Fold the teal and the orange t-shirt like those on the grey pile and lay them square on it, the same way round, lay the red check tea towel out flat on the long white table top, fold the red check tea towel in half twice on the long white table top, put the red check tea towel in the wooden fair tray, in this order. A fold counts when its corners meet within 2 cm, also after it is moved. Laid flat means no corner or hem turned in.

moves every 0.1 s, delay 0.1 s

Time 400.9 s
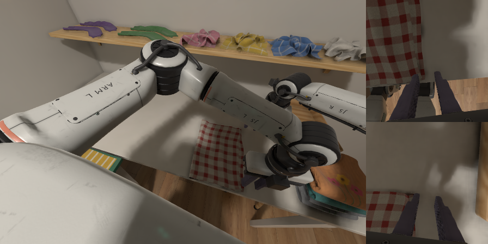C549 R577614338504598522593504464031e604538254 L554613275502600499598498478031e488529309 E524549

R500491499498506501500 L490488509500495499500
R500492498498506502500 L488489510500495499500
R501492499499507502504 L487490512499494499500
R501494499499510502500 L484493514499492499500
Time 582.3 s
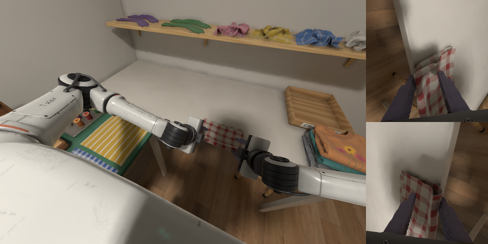C549 R556619316507573568470567432037e615544240 L522619331545573551531433568037e423552321 E524549

R498501497500500500491 L499501496500500500491
R498502496 L499502497
R499502497500500500493 L499502497500500500493
R499502497 L499502497
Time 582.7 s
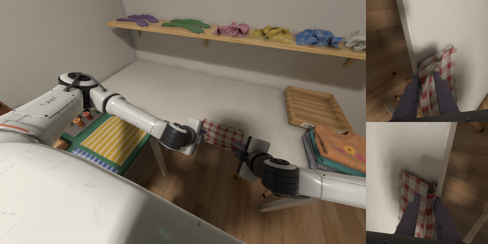C549 R555620314507573568470567432020e615545240 L521620330545573551530433568020e423552322 E524549

R499502497500500500495 L499502497500500500490
R499502498 L499502498500500500490
R500502498500500500494 L499502498
hold
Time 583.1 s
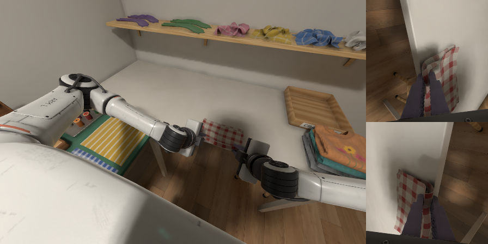C549 R555621313507573568470567432012e615546240 L521621328545573551530433568010e423552321 E524549

R499501499500500500494 L499501498500500500495
R499502498500500500494 L499502498500500500495
R499502498500500500494 L499502499500500500495
L499501499
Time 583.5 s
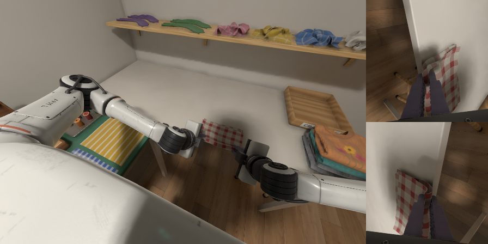C549 R554621313507573568470567432011e615546240 L521621328545573551530433568009e423553321 E524549

hold
hold
hold
R501498501 L501499502500500500490
R501496503 L501498503
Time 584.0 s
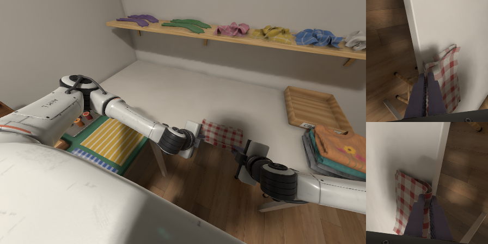C549 R554621313507573568470567432011e615547240 L520621328545573551530433568005e423553321 E524549

R502497505 L502498505
R503498507 L503499507
R504499508e499496502 L504499508
R504500509e499494503 L504499509
